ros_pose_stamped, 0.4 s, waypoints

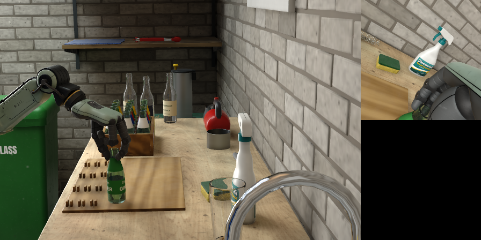R 58 -570 1047, -1 -19 -98, -4 -98 19, 17, tips 20 37 148, 31 72 149, 8 74 150, -14 49 76. Base. Camera -1303 -1178 1466, 93 29 -22, 29 -96 -1
pose: {position: {x: 0.0583, y: -0.5696, z: 1.0468}, orientation: {x: 0.995, y: -0.019, z: -0.001, w: 0.095}}
gripper: {position: 0.0167}
thumb: {thumb_x: 0.0200, thumb_y: 0.0373, thumb_z: 0.1483}
index: {index_x: 0.0310, index_y: 0.0721, index_z: 0.1493}
middle: {middle_x: 0.0081, middle_y: 0.0739, middle_z: 0.1497}
ring: {ring_x: -0.0137, ring_y: 0.0485, ring_z: 0.0757}
base: {forward: 0.0000, left: 0.0000, turn_left: 0.000}

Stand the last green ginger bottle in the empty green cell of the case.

pose: {position: {x: 0.0921, y: -0.5621, z: 1.0843}, orientation: {x: 0.996, y: 0.000, z: 0.001, w: 0.093}}
gripper: {position: 0.0019}
thumb: {thumb_x: 0.0211, thumb_y: 0.0549, thumb_z: 0.1430}
index: {index_x: 0.0294, index_y: 0.0644, index_z: 0.1479}
middle: {middle_x: 0.0072, middle_y: 0.0646, middle_z: 0.1463}
ring: {ring_x: -0.0137, ring_y: 0.0496, ring_z: 0.0709}
